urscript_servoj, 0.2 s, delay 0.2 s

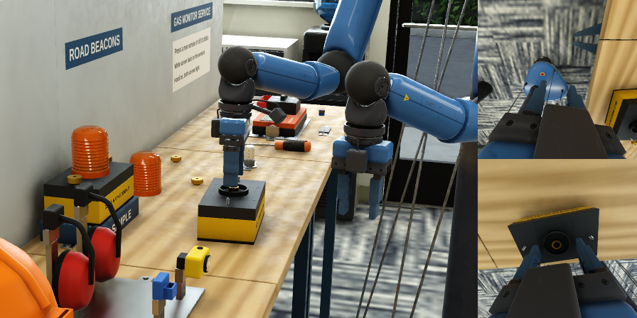R joints -25 18 87 0 -105 53, 504 -23 961, 1 0 -100, -48 -88 0, 72. L joints 9 -6 119 0 -113 36, 379 264 972, -1 0 -100, 71 -71 0, 43. Torso joints 807. Base. Camera 1061 1412 1426, -35 -90 -27, -93 36 3
servoj([-0.4283, 0.3171, 1.5140, -0.0039, -1.8256, 0.9295]) # right
rq_move(61) # right
servoj([0.1597, -0.1113, 2.0796, 0.0006, -1.9742, 0.6231]) # left
rq_move(139) # left
set_torso([0.807])
set_base([0.000, 0.000, 0.0000])

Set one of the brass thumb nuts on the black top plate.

servoj([-0.2789, 0.2450, 1.6353, -0.0003, -1.8806, 0.8070]) # right
rq_move(93) # right
servoj([0.1584, -0.1117, 2.0808, 0.0002, -1.9747, 0.6244]) # left
set_base([0.000, 0.000, -0.0002])
